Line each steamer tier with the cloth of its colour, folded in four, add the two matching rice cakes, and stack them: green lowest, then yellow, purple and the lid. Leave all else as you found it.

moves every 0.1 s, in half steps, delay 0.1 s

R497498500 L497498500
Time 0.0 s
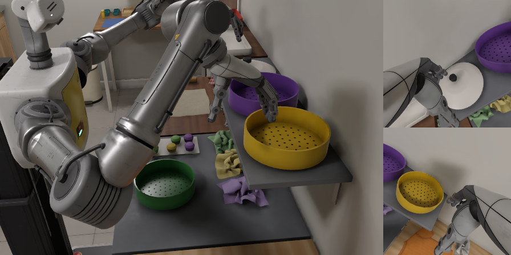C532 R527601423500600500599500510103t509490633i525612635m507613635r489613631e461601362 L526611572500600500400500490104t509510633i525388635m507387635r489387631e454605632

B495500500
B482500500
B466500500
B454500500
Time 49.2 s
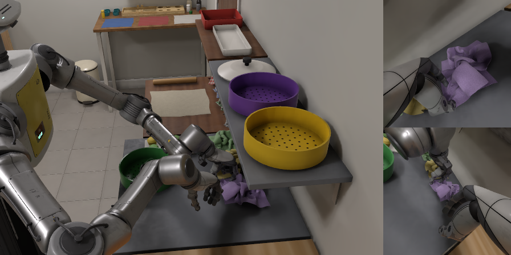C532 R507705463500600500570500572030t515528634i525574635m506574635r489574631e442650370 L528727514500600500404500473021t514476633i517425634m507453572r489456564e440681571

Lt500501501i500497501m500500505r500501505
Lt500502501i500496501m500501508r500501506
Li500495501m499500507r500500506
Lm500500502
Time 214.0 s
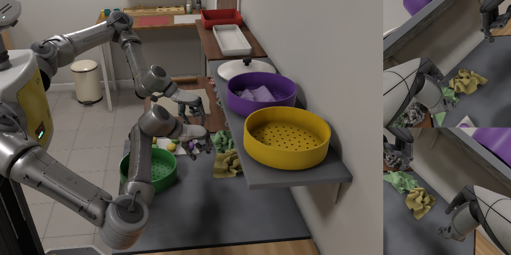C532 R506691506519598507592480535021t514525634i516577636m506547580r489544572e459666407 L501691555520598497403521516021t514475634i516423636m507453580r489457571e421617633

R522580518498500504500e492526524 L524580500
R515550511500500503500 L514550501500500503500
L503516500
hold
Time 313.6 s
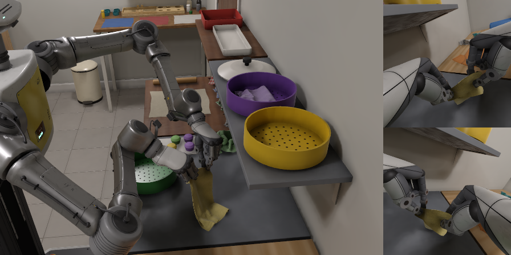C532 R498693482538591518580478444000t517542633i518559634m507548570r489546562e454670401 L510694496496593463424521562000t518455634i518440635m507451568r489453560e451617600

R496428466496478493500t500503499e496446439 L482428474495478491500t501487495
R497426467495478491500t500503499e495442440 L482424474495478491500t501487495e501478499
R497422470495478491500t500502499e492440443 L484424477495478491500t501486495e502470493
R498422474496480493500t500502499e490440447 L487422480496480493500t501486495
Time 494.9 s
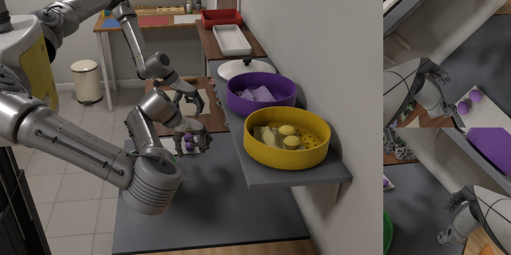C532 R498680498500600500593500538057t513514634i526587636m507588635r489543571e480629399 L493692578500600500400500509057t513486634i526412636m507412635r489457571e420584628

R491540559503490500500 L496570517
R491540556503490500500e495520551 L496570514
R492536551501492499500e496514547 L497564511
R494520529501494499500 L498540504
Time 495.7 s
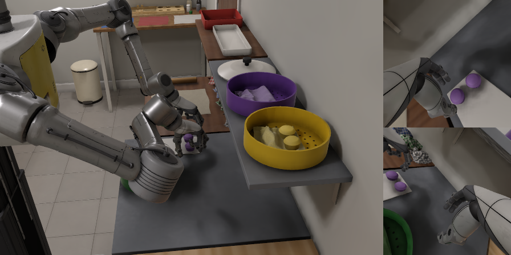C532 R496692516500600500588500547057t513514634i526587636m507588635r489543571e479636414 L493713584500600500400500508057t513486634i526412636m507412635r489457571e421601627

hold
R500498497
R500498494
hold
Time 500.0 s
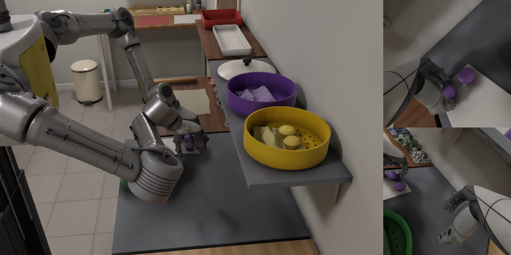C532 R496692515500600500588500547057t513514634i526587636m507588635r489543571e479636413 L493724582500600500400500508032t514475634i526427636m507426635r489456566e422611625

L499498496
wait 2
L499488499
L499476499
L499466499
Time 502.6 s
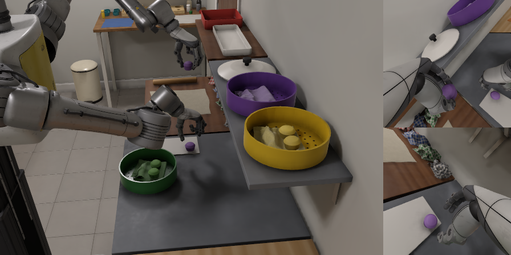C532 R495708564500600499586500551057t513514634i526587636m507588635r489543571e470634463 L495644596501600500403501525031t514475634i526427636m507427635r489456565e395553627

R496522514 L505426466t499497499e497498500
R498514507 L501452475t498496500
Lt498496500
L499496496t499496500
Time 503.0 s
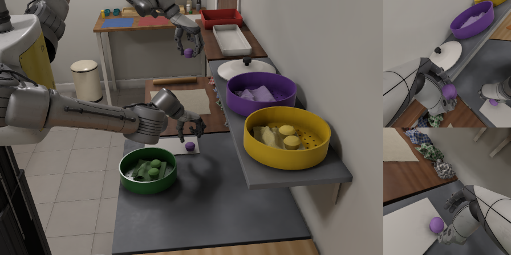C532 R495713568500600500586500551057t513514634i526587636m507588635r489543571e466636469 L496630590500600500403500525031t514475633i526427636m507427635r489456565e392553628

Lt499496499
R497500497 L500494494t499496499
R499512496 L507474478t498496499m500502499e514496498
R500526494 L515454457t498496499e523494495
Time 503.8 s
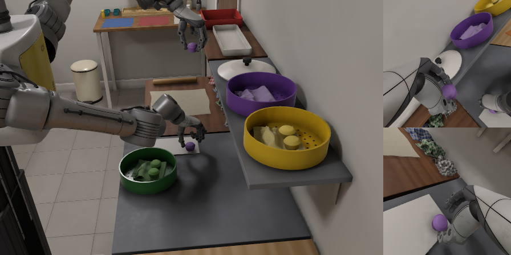C532 R495719567500600500586500551057t513514634i526587636m507588635r489543571e463639470 L500621580500600500403500525031t514475634i526427636m507427635r489456565e398551626

R497516497 L533474444501496499500t498495499
R497514497 L537478442t498495499
R497510497 L543482440499498499500t498495499
R499506499 L541488444499496499500t498496499
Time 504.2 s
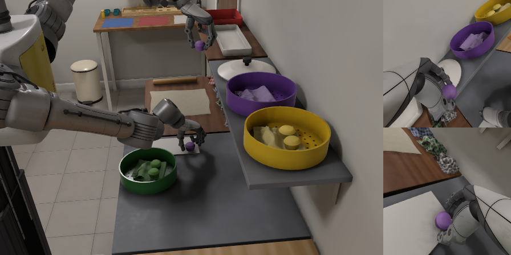C532 R495723567500600500586500551057t513514634i526587636m507588635r489543571e461641471 L508616569500600500403500523031t514475634i526427636m507427635r489456565e409546621

L526494463t498496499
Lt498496499
Lt498496499
Lt498496499
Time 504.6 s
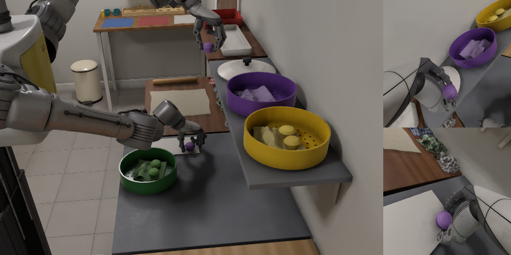C532 R496724567500600500586500551057t513514634i526587636m507588635r489543571e460642471 L514614561500600500402500521031t514475634i526427636m507427635r489456565e417544617

Lt498496499
Lt498496499
L500498494t498496499
R497498494 Lt498496499
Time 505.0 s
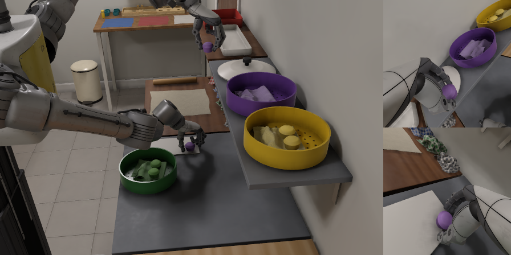C532 R495724567500600500586500551057t513514634i526587636m507588635r489543571e460642471 L514614562501600500402501521031t514475634i526428636m507427635r489456565e417544617

Lt498496499
Lt498496499m500502500
L497498497t498496499
Lt498496499
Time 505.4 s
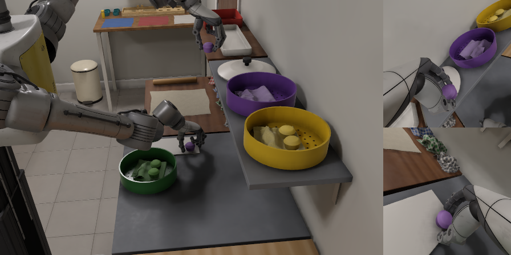C532 R495724567500600500586500551057t513514634i526587636m507588635r489543571e460642471 L514614561500600500402501521031t514475634i526428636m507427635r489456565e417544617

Rt501504500i500496500m500497500 Lt498496499
Rt501505500i500495500m500495500 Lt498496499
Rt501505500i500495500 Lt498496499
Rt501504500i500494500m500495500 Lt498496499
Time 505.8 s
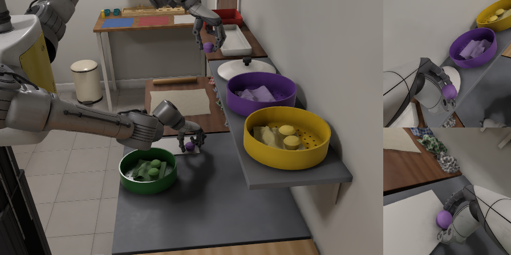C532 R495724567500600500586500551052t513517634i526584636m507585635r489543571e460642471 L514615561500600500402501521031t514475634i526428636m507427635r489456565e417544617

Rt501504500i500494500m500495500 Lt498496499
Rt501504500i500494500 Lt498496499
Rt501504500i500494500m500496500 Lt498496500
Rt501504500i500494500m500496500 Lt498496500
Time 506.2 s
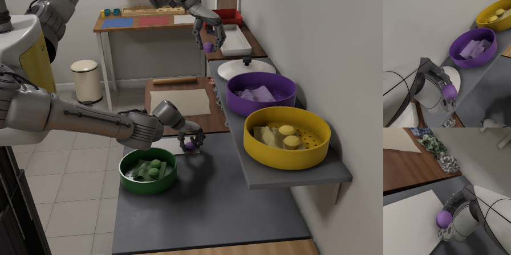C532 R495724567500600500586500551040t514522634i526577636m507579635r489543571e460642471 L514614561501600500402501521031t514475634i526428636m507427635r489456565e417544617

Rt500501500i500497500m500496500 Lt498496499
Rt500499500i500500499m500496501 Lt498495499
Rm500496500 Lt498495499
Rm500495500 Lt498496499
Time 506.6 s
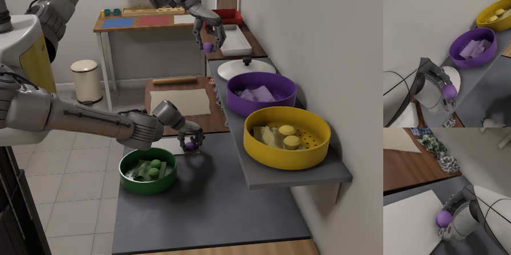C532 R495724567500600500586500551036t514522634i526575636m507575635r489543571e460642471 L514614561501600500402501521031t514475634i526428636m507427635r489456565e417544617

Rt500501500m500494500 Lt498496499
Rt500503500m500499500 Lt498496499
Rt501507499i499499500m500499499r500500499 Lt498496499
Rr500500497 Lt498496499
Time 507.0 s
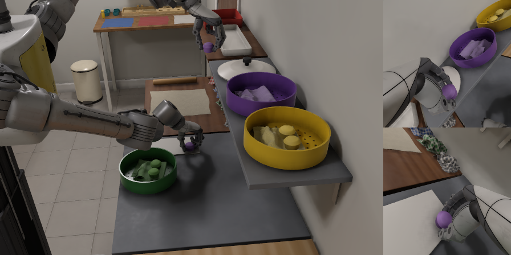C532 R495724567500600500586500551035t514521635i526575635m507571636r489543571e460642471 L514614561501600500402501521031t514475634i526428636m507427635r489456565e417544617

Rt501507499i499498500m500497499 Lt498496499
Rt500505499r500500497 Lt498496499
Rt500504500m500496499r500501498 Lt498496499
Rr500501498 Lt498496499
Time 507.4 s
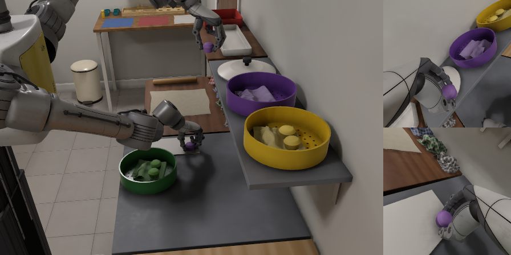C532 R495724567500600500586500551033t514524634i525575635m507572636r489543568e460642471 L514614561501600500402501521031t514475634i526428636m507427635r489456565e417544617

Lt498496499
Lt498496499
Rt500505499i500499500r500500499 Lt498496500
Lt498496500
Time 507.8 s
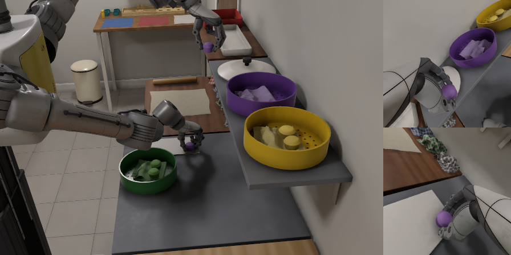C532 R495724567500600500586500551033t514524635i525574635m507571636r489544566e460642471 L514614561501600500402501521031t514475634i526428636m507427635r489456565e417544617

Rt500504499 Lt498496499
R499496499t499504499i500498500 Lt498495499
Rt499504499 Lt498496499m499502499
Rt499504500 Lt498496499
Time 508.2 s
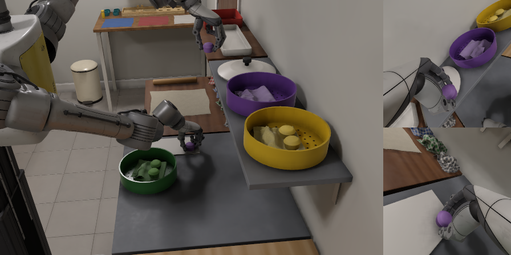C532 R495724567500600500586500551032t514524634i525574635m507571636r489544565e460642471 L514614561501600500402501521031t514475634i526428636m507427635r489456565e417544617

Rt499504500 Lt498496499
Rt499504500 Lt498496500
R497496497t499504499 L502498493t498496500
R497492497t499504499 L517496474501498501500t498495500
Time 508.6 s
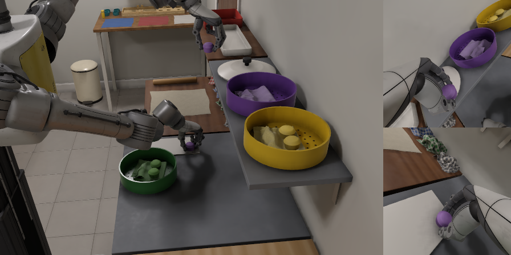C532 R495724567500600500586500551032t514524635i525574635m507571636r489544565e460642471 L514614561501600500402501521031t514475634i526428636m506427635r489456565e417544617

R497486497t499504499 L536494451501496501500t498495499m500501500e556484463
R499480496t499504499 L550494439500494500500t498495499e568482452
R499476496t499504499 L553494436501494499500t498495499
R499472496t498504499 L553496439501494499500t498496499
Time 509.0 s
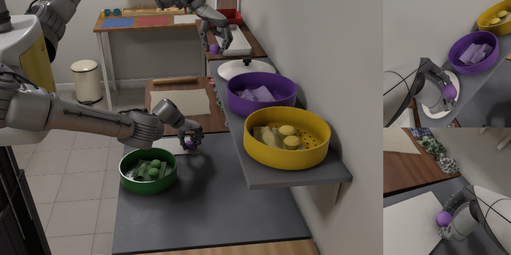C532 R495722567500600500586500551032t514524634i525574635m507571636r489544565e462641470 L521614554499600500402500519031t514475634i526427636m506427635r489456565e427541611

R497468494t498504499 L553496439499494499500t498496499
R499460484500502500500t498504499 L560498435499492499500t498496499
R500452470500504500500t498504499e534476466 L566500430500492497500t498496499
R501444448500504500500t498504500e547472447 L572502424500494497500t498496499
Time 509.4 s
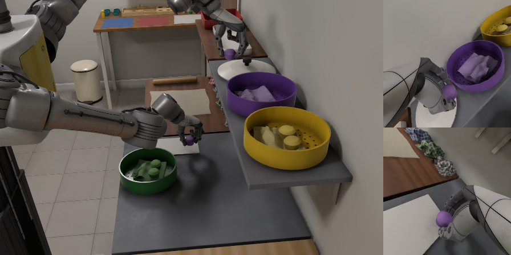C532 R495716566500600500586500551032t514524634i525574635m507571636r489544565e465638467 L533614541499600500401499514031t514475634i526427636m506427635r489456565e441540599

R502440431500504500500t498504500e550472430 L573506426501494499500t498496499
R504438421500504500500t498504499e549472426 L564508437501494499500t498496499
R504440421499506501500t498504499e542472427 L548508451500494497500t498496499
R501446426t498504499e535474431 L530510470t498496499
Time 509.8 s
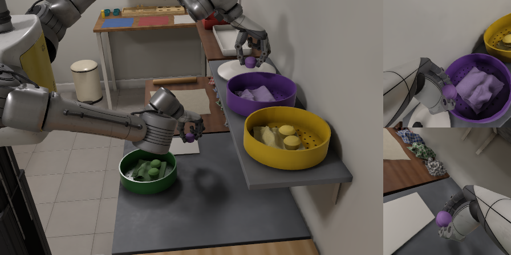C532 R496704553501600501588499548031t514524634i525574635m507571635r489544565e476633453 L548616527499600501400499509031t514475634i526427636m506427635r489456565e455542584

R501450432499504501500t498504499e529476433 L518514484t498496499
R502454431499506501500t498504499e526476436 L513518488t498496499
R504456429t498504499e523474436 L512522489t498496499
R505456425499504501500t498504499e520472433 L509528489t498496499
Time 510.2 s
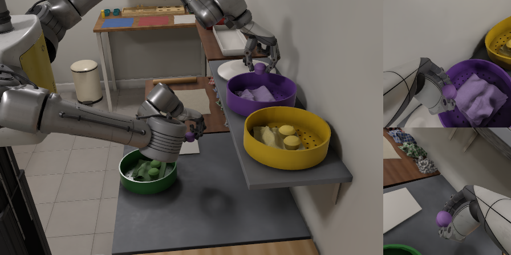C532 R497693539500600501590499544031t514525634i525574635m507571635r489544565e482628439 L554619522500600500400500508031t514475634i526427636m506427635r489456565e460545578

R504458424499506501500t498503499e516474431 L508532490t498496499
R503460422t498503500e512478430 L503534492t498496499
R502466428499504501500t498504500e509478435 L500534494t498496499
R501478453t499505499 L497522497t498496499
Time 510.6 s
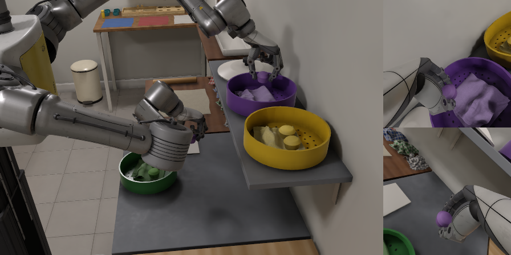C532 R498685523500600501591500542032t514524634i525574635m507571635r489544565e485623424 L556626520500600500400500508031t514475634i526427636m506427635r489456565e463549576

Rt499506499i500498499m500497499 Lt498496499
Rt499505499m500496499 Lt498496499
Rt499505499 Lt498496499
Rt499505499i500498500 L497498500t498496499
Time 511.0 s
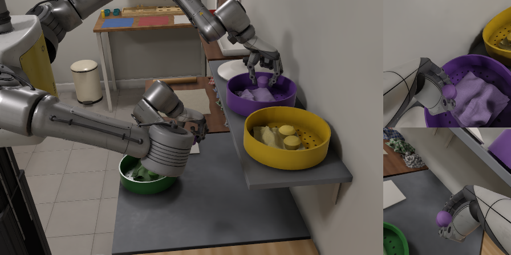C532 R498682517500600500591500541031t514525634i525573635m507571635r489544565e486621419 L556629520500600500400500508031t514475634i526427636m506427635r489456565e463551576

Rt499505499 Lt498496500
Rt499505499 Lt498496500
R499500499t499505499 L497496500t498496499
Rt499505499 Lt498496499
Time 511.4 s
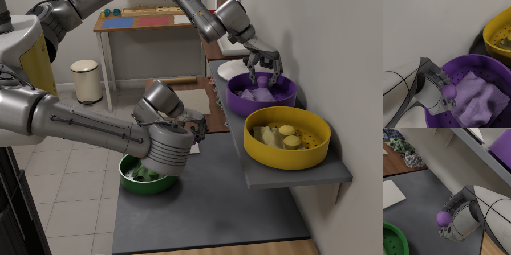C532 R498682517500600500591500541030t514525634i526573635m507570635r489544565e486621419 L556629520500600500400500508031t514475634i526427636m506427635r489456565e463551576

Rt499505499 Lt498496499
Rt499505499 L496498498t498496499
Rt499505500 Lt498496499
R501480483501502499500t499505500 L496504498t498496499
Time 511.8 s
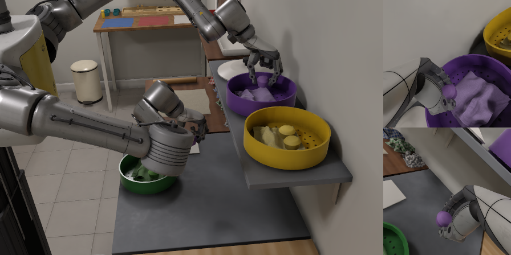C532 R498682518500600500591500541030t514525634i526573635m507570635r489544565e486621419 L556629520500600500400500508031t514475634i526427636m506427635r489456565e463551577

R505448455501506499500t499505499 L494516500t498496499
R510422434500510500500t499505499 L493524498t498496499m501502499e509514495
R512414427499510501500t499505499 L494522497t498496499
R511414425499510501500t499505499e505436437 L496518498t498496499
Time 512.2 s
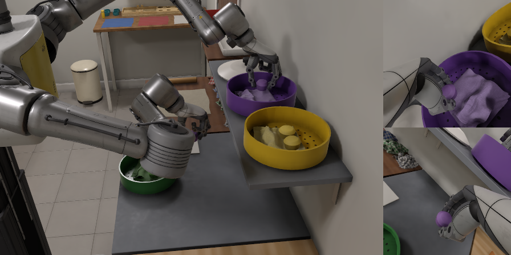C532 R500671508500600501593500536030t514525634i526573635m507570635r489544565e487616411 L556632521500600500400500508031t514475634i526427636m507427635r489456565e464552577

R509414427500510500500t499505499e500434435 L497516500t498496500
R511412428499510499500t499505499 L497514500t498496500
R512414430497510500500t499505499 L496510498
R509432444499508501500t499505499 L496506498t500495499i500503499
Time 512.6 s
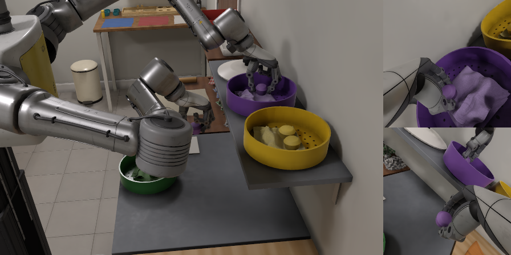C532 R503654493501600501596499529030t514525634i526573635m507570635r489544565e487603397 L556636521500600500400500508031t514475634i526428636m507427635r489456565e465554577

R503464470t499505499 L497502500
Rt499505499
Rt499505499
Rt499505499
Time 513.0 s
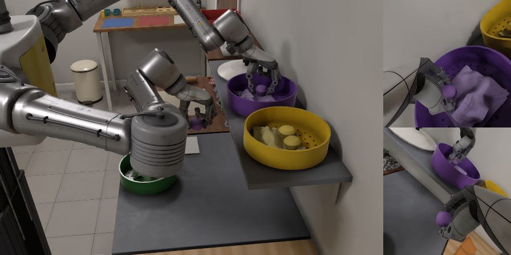C532 R504647487500600501596500527030t514525634i526573635m507570635r489544565e485597391 L556637520500600500400500508030t514474634i526428635m507427635r489456565e465555577

Rt499505499
Rt499505499
Rt499505499
R496496501t499505499 L496498501
Rt499505499 L496498501
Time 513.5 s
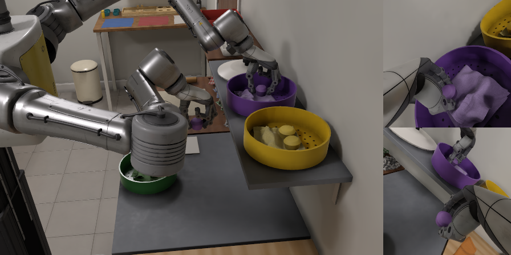C532 R504647488500600500596500527030t514525634i526573635m507570635r489544565e486597391 L556637521500600500400500508030t514474634i526428635m507427635r489456565e465555577

Rt499505499
Rt499505499
Rt499505499
Rt499505499
Rt499505499 Lm499502500
Rt499505499 Lt500496500i499501500m499501500r500500502
Rt499505499 Lt500499500i500498500m500499500r500501504
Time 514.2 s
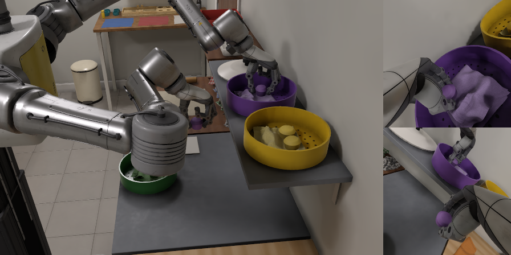C532 R504647488500600500596500527030t514525634i526573635m507570635r489544565e486597391 L556637521500600500400500508030t514474634i526428635m507427635r489456565e465555577

Rt499505499 Lt499503500i500493500m500493500r500501506
Rt499505499 Lt499508500i500489500m500489500
Rt499505499 Lt498510500i500489500m500489500
Rt499505499 Lt499506500i500494500m500494500
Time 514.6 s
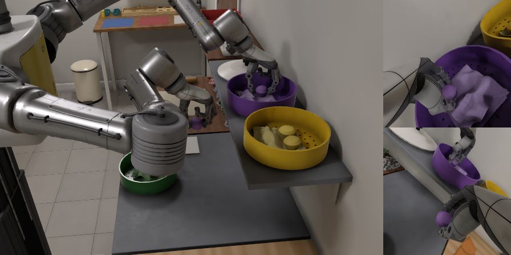C532 R504647488500600500596500527030t514525634i526573635m507570635r489544565e486597391 L556637521500600500400500508039t514477634i526422635m507421635r489457571e465555577

Rt499505499
Rt499505499
Rt499505499
Rt499505499
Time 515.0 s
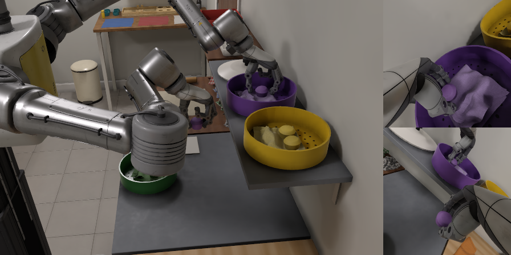C532 R504647488500600500596500527030t514525634i526573635m507570635r489544565e486597391 L556637521500600500400500508051t513483634i526416635m507415635r489457571e465555577

Rt499505499
Rt499505499
Rt499505499
Rt499505499
R499494496t499505499 L497496500
R501466480t499505500 L497482500
R505434463t499505500 L497464500
R505422458t499505499e484440458 L496452498e500492497
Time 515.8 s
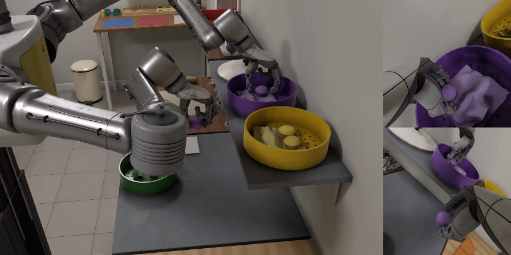C532 R504645486500600500596500527030t514525634i526573635m507570635r489544565e485595389 L556636521500600500400500508051t513483634i526416635m507415635r489457571e464554577

R509422462t499505499 L494448500e493474493
R517422471t499505499 L488444514e485464498
R528424477500504500500t499505499 L480438526
R539434486500506500500t499505499 L471442542
